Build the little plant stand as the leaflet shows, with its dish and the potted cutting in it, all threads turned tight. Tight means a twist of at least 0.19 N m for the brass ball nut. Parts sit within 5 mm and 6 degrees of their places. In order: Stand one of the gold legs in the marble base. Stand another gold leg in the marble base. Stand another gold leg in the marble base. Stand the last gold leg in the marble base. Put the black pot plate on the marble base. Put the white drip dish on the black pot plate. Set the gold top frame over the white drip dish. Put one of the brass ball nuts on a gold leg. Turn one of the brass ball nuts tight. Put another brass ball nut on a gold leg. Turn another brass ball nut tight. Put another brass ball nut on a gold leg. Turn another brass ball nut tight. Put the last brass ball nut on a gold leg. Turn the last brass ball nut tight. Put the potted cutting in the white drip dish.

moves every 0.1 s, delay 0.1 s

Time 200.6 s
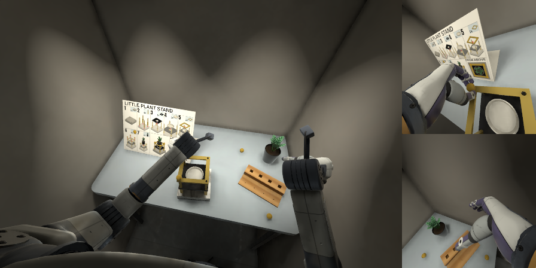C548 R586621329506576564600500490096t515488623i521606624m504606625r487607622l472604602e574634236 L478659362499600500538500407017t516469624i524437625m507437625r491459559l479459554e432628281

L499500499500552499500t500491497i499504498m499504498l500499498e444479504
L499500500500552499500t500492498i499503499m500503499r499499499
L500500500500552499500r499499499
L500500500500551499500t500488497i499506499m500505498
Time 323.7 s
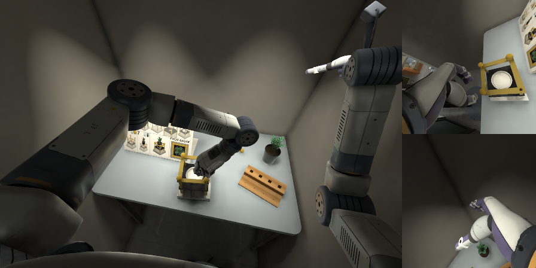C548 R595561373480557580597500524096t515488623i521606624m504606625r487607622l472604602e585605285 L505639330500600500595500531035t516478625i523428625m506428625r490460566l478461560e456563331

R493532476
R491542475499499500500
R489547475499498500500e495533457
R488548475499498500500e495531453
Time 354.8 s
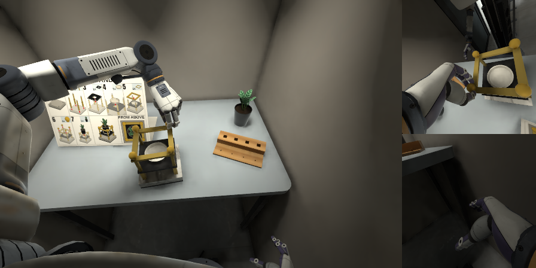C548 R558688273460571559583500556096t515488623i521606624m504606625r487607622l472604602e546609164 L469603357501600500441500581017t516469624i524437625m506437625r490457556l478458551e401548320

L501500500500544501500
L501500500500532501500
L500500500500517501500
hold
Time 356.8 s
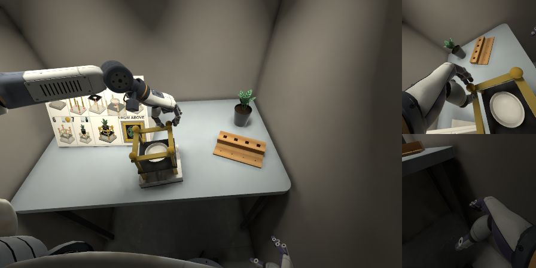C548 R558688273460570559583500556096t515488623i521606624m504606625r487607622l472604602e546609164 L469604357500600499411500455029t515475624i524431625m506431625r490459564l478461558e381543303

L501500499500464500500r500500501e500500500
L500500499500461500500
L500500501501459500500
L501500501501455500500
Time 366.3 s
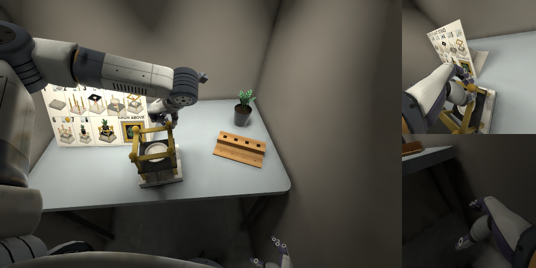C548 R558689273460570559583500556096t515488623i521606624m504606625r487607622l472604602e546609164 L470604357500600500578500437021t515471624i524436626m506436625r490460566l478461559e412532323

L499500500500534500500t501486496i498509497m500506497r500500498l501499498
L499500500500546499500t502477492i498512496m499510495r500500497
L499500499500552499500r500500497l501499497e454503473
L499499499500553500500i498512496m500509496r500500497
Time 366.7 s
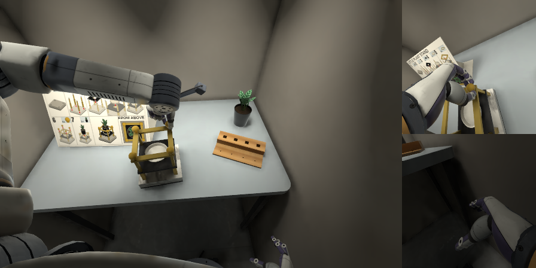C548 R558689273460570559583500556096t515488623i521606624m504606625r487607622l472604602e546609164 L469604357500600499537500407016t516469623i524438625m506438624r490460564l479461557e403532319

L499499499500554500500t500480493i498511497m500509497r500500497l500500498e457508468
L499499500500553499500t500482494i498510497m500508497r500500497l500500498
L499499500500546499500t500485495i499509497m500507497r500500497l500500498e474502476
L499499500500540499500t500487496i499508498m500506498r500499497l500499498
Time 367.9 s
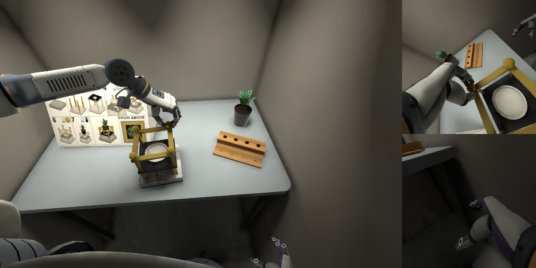C548 R558689273460570559583500556096t515488623i521606624m504606625r487607622l472604602e546610164 L469605357500600501400500493017t516470624i524438626m506437625r490457556l478458551e382547305

L500500501499552500500t499494499i499504499
L501500501499554500500t499495499
L501500501499554500500t499494498i499505499e542502530
L501500501499554501500e546495527
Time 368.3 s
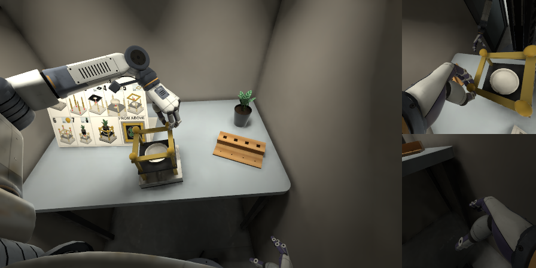C548 R558689273460570559583500556096t515488623i521606624m504606625r487607622l472604602e546610165 L469605357501600501428500570018t516470624i524437626m506437625r490457556l478458551e399552319

L501500501500554501500e545491524
L501499501500553501500
L501499501499549501500t498492498i499506498e538490515
L501500500499541501500m500504498e529481509
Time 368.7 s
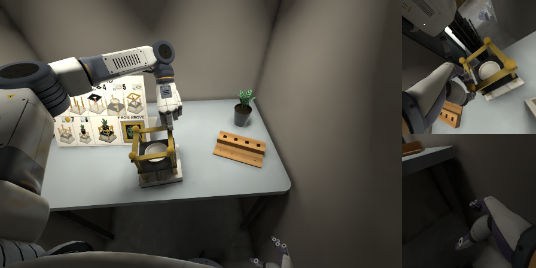C548 R558688273460570559583500556096t515488623i521606624m504606625r487607622l472604602e546609164 L469604357501600500496500600018t515469624i524437626m506437625r490457556l478458551e415548327

L501499500500527501500t499492498e520479505
L500499500500513501500
hold
Lt500491497i499506498m500505498
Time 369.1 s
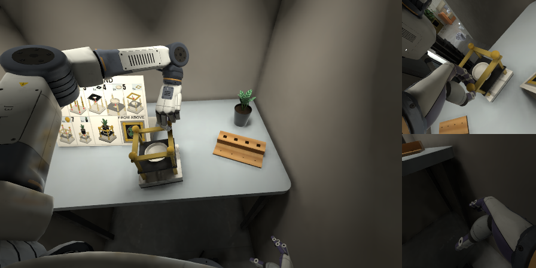C548 R558688273460570559583500556096t515488623i521606624m504606625r487607622l472604602e546609164 L469604357501600500521500598017t515469624i524438625m506437625r490457556l478458551e420543328

hold
hold
Lt500490497i499507498
Lt500489497m499506498
L500498500t500488497
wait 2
Lt500490497
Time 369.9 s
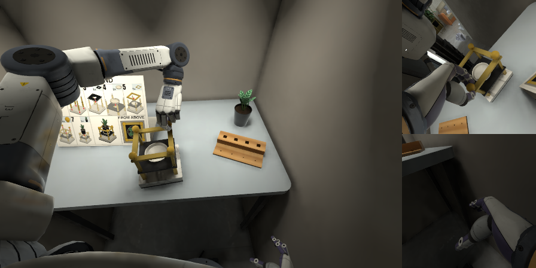C548 R558688273460570559583500556096t515488623i521606624m504606625r487607622l472604602e546609164 L469604357500600500521500598017t515469624i524438625m506437625r490457556l478458551e420543328

Lt500493498i499505498m500504498
L500499500500496500500t500498500i500502500m500501500
L500499500500491500500t500501500i500499500m500499500
L500499500500480500500t500503500i500497500m500497500
L500499500500468500500t500504500i500495500m500496500e482500494
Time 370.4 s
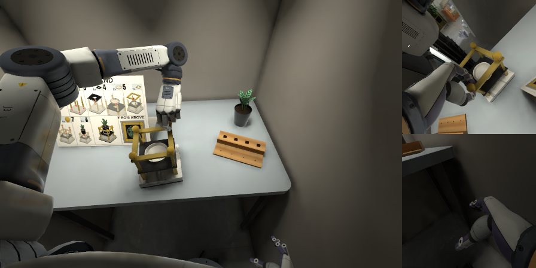C548 R558688273460570559583500556096t515488623i521606624m504606625r487607622l472604602e546609164 L469604357500600500512500599020t514471624i525436626m506435625r490457556l478458551e419543328

L499500500500457500500
L499500500500450500500i500497500m500498500
L499500499500446500500i499498500m500499500r500501502l500501501e457500479
L499500499500446500500t501501500r500502506l501502505
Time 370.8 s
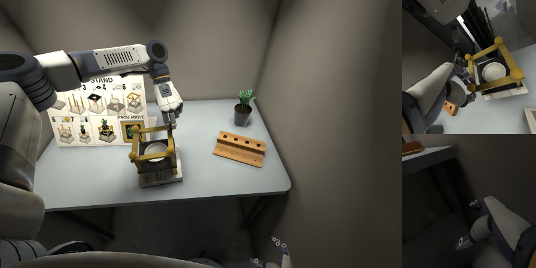C548 R558688273460570559583500556096t515488623i521606624m504606625r487607622l472604602e546609164 L469604357499600500440500580028t514474624i525431626m506432625r490457556l478459551e404544321

L499500499501446499500t501502500r500502504l500501504e457495472
L500500499501446499500m501499500r500501506l501502504
L500500499501447499500r500501505l501502503
L500500499501448499500r500501505l501501503e471490472
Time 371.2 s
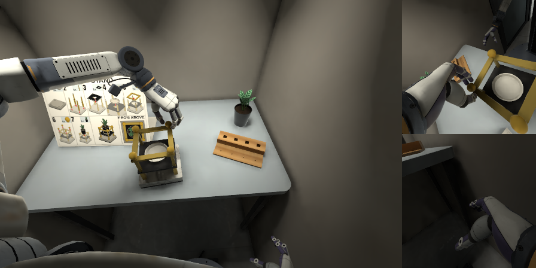C548 R558688273460570559583500556096t515488623i521606624m504606625r487607622l472604602e546609164 L469604357499600500403499524030t515476624i524431626m506431625r490459562l478461556e391542313

L500500499501455499500r500500502e481482478
L501500499500462499500r500500501
L501500499500466500500l500499501
L500500499500467500500
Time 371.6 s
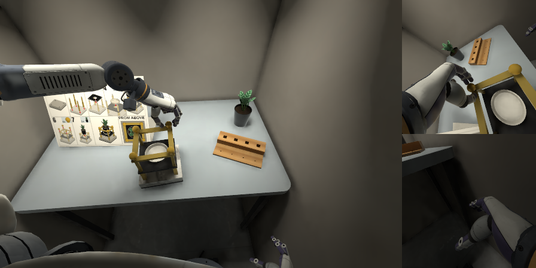C548 R558689273460570559583500556096t515488623i521606624m504606625r487607622l472604602e546610165 L469604357500600500408500462030t515476624i524431626m507431625r490460566l479461558e383537304

L500500499500467500500e497498496
L501500499500467500500e498507500
L500500500500465500500
L501499501501462500500
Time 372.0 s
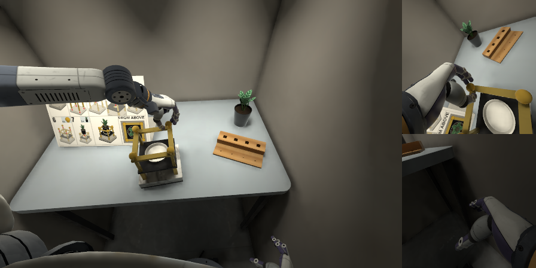C548 R558688273460570559583500556096t515488623i521606624m504606625r487607622l472604602e546609164 L469604357500600499441499419030t515476624i524431626m507431625r490460566l478461559e382535302

L501499501501458500500
L501500500500453500500e528492524
L501500500500449500500
L501500501500446501500e544489532
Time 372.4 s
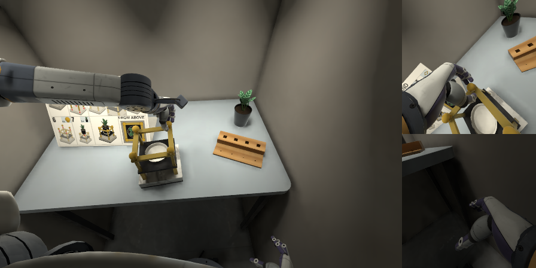C548 R558688273460570559583500556096t515488623i521606624m504606625r487607622l472604602e546609164 L469604357501600500504500400030t515476624i524431626m507431625r490460566l478461559e392533311

L501501501500446501500
L501500500500453501500e543496525
L501501499499461501500
L500500500499477501500
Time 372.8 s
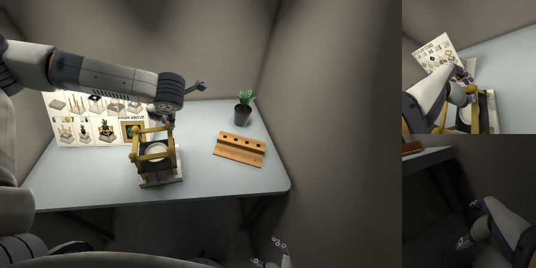C548 R558689273460570559583500556096t515488623i521606624m504606625r487607622l472604602e546609164 L469604357501600501566500425030t515476624i524431626m507431625r490460566l478461559e408531321

L500501500499491501500
hold
L500500499
Lt500498501i500504500m500504500
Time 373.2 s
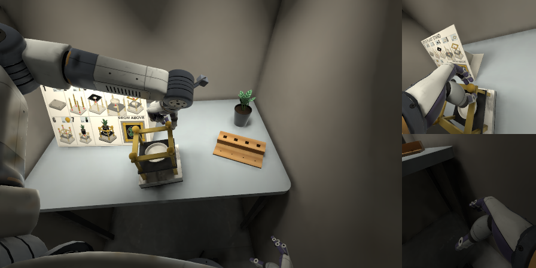C548 R558689273460570559583500556096t515488623i521606624m504606625r487607622l472604602e546609164 L470604357500600500572500431030t515476624i524431626m507431625r490460566l478461559e411532323

Lt500496501i500506500m500505500
L499500500t500496500i500506500m500505500
Li500502499m500501499
Lt501491497i499504498m499504498r500500499l500500499
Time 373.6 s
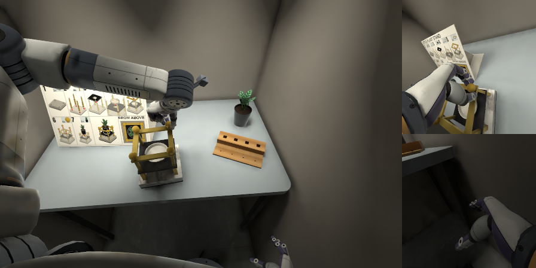C548 R558689273460570559583500556096t515488623i521606624m504606625r487607622l472604602e546609164 L469604357500600500572500431021t515472624i524436626m507435625r490460566l478461559e410532322

L500500499500507500500t501484495i499507497m499507497r500500497l501500497
L500500499500517500500i499508498
L499500500500530500500t501485496i499509498m500507498r500500497l501499497e477497487
L499500500500543500500i498510498r500500497
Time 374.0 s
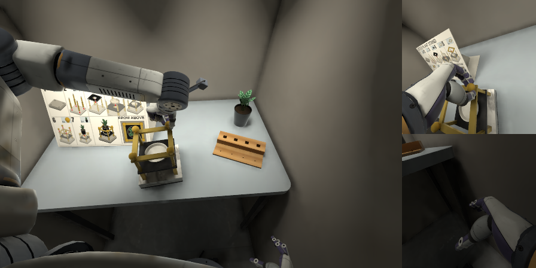C548 R558689273460570559583500556096t515488623i521606624m504606625r487607622l472604602e546609164 L469604357500600500553500415017t516469623i524437625m506437624r490460563l479460556e405531320

L499500499500550500500t501483494i498510497m500507497l500500498
L499500499500552499500t501482494i498511497m500509497r500500497l500500498e456508469
L499500499500551499500t501483495m500508497l500500498
L499500499500549499500t500485496i499510497m500507498r500499497l500499498
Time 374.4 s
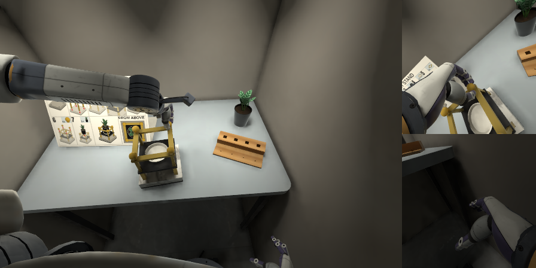C548 R558688273460570559583500556096t515488623i521606624m504606625r487607622l472604602e546609164 L469604357500600500491500400017t516469624i524437625m506437624r490460560l479460554e392533311

L499500500500544500500t500487497i499508498m500506498l500499498e478505479
L500501500500539500500t500490497i499507498m500505498r500499498
L500501500500537499500t499493498i499505498m500504498r500499498l500499499
L499500500499535499500t500496499i499504499m500503499
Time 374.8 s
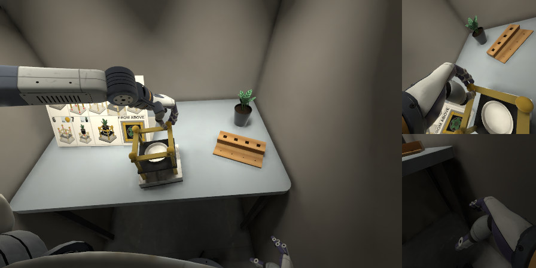C548 R558688273460570559583500556096t515488623i521606624m504606625r487607622l472604602e546609164 L469604357499600500435499424017t515469624i524437626m506437625r490459557l478459552e382535302

L499500500500535499500t500496499m500502499r500498500e498515501
L500500500500535499500t500495499i499505499m500503499r500499501l501500501e498526504
L500501500500538500500t500496499l501501501e505534511
L499501500500543500500t500497499i500503499m500502500r500500501l501501501
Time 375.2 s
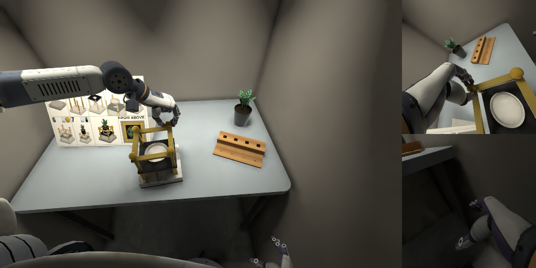C548 R558689273460570559583500556096t515488623i521606624m504606625r487607622l472604602e546609164 L469604357500600500406500467018t515470624i524437626m506437625r490457557l478458552e381541302

L499501500500547500500r500501502l500501501
L500500500500551500500t500496499i499504499l500500501
L500500500500553500500t500495499m500503499
L500500501500553500500t500494499i499505499r500499499
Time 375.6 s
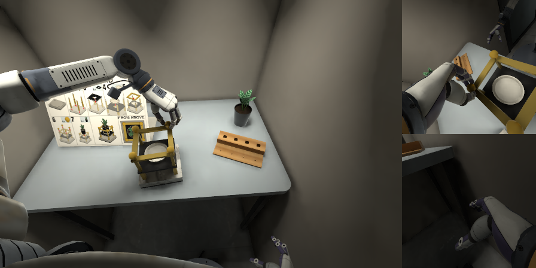C548 R558688273460571559583500556096t515488623i521606624m504606625r487607622l472604602e546609164 L469604357500600500410500544018t515470624i524437626m506437625r490459559l478459553e392550314

L501500501500552501500i499504499e542501528
L501501500500552501500l500500499e544493526
L501501500500552501500
L500500500500552501500t500495499e538495517
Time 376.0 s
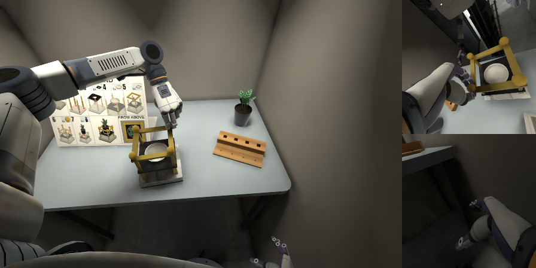C548 R558688273460571559583500556096t515488623i521606624m504606625r487607622l472604602e546609164 L469603357501600500457500590018t515470624i523437626m506437625r490458558l478459553e405550322

L501500500500547501500i500503499m500502499e535489514
L501500500500539501500t499496499m500501499r500501501l501500501e527478508
L500500500501526501500e518481505
L500500500501513501500l500500502
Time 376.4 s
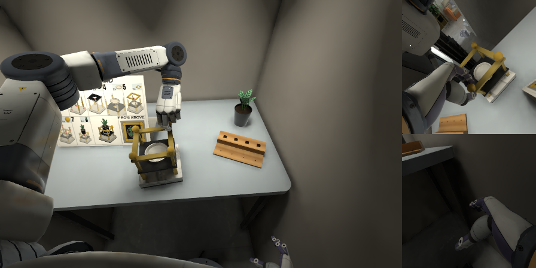C548 R558688273460570559583500556096t515488623i521606624m504606625r487607622l472604602e546609164 L469604357501600499518501598019t516471625i524437625m506437625r490458558l479459553e418546328

Lt498494499
Lt499493498i499504499m500502500l500501500
Lt499492498i499505499m500503500r499499499l500500499
Lt499493498
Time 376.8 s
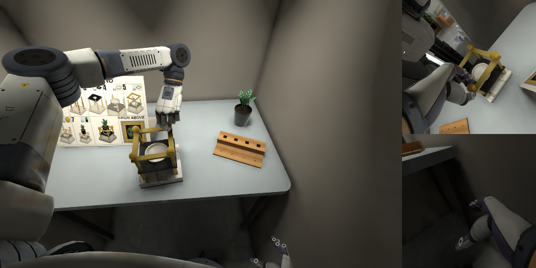C548 R558689273460570559583500556096t515488623i521606624m504606625r487607622l472604602e546609164 L469604357500600500524500597018t515470624i524437626m506437625r490458559l478460554e420544328

Lt499496499i500503499m500502499
L500501500r500500501l501500500
Ll501500501
Lm500501500r500501502
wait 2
L500501500500496500500t500497500i500502500
L500501500500490500500t501500500i500501500m500500499r500500499
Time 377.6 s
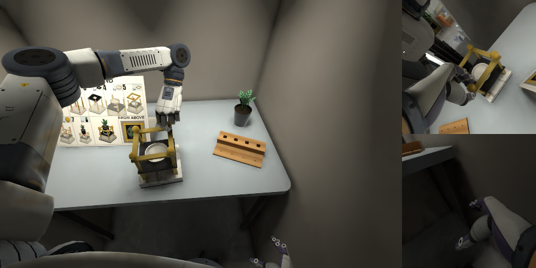C548 R558689273460570559583500556096t515488623i521606624m504606625r487607622l472604602e546609164 L469604357500600500524500597019t515471624i524437625m506437625r490459560l479459554e420544328

L500501500500479500500t500502500i500498500m500498500e490500497
L500500500500467500500t500504500i500495500m500496500
L499499500500456500500t500505500i500495500m500495500e471501489
L499500500500449500500t500503500i500496500
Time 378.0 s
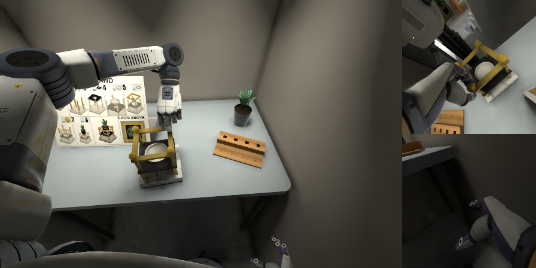C548 R558689273460570559583500556096t515488623i521606624m504606625r487607622l472604602e546610164 L469605357500600500487500599025t515474625i524434626m506434625r490459559l479459554e413544326

L499500500500444500500m500498500r500500502l500501502e456500478
L499499500500444499500r500500503l500502503
L499499500501444499500i499499500m500499501r500500504e455494470
L499500499501444499500r500500502l501501503
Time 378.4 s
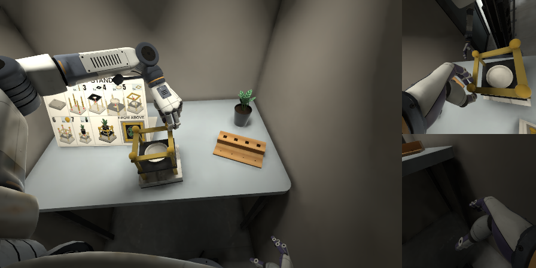C548 R558688273460570559583500556096t515488623i521606624m504606625r487607622l472604602e546609164 L469604357499600500419499559030t515476625i524431626m506432625r490459562l478461556e395543316

L500499499501445499500r500500502
L500499499501448499500r500500502e472486472
L500499499501455499500l500500501
L501500499500462499500r500501501e490480485
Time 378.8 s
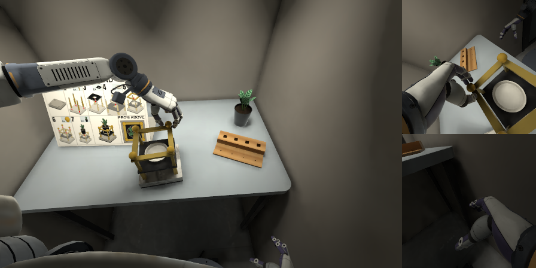C548 R558688273460570559583500556096t515488623i521606624m504606625r487607622l472604602e546609164 L469604357499600500400499493031t515476625i523431626m506431626r490459564l479461559e385540306

L501501499500467500500r500501501
L501500500500468500500e498486494
L501500499500468500500e496499496
L500500499500467500500e498508500
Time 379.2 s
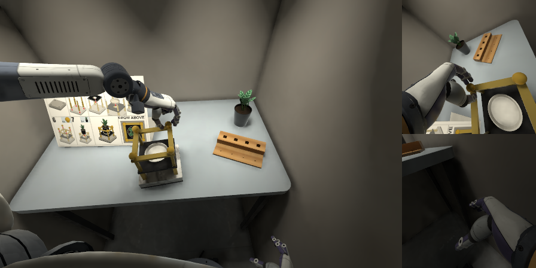C548 R558688273460570559583500556096t515488623i521606624m504606625r487607622l472604602e546609164 L469605357500600499417499445031t515476625i523431626m506431626r490460566l479461559e382533302

L500500500501467500500
L500499501501462500500
L501499501500458500500
L502500501500453500500
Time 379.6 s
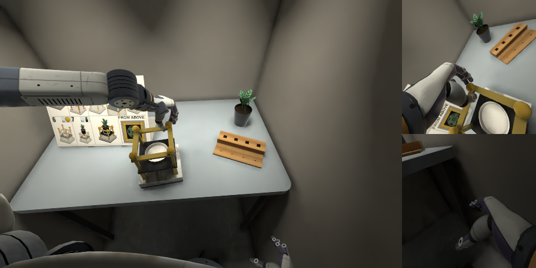C548 R558688273460570559583500556096t515488623i521606624m504606625r487607622l472604602e546609164 L469604356500600500454500411031t515476625i523431626m506431626r490460566l479461559e383535303

L501500501500448501500e538489531
L501500501500445501500
L501500500500444501500e551493532
L501501500500448501500
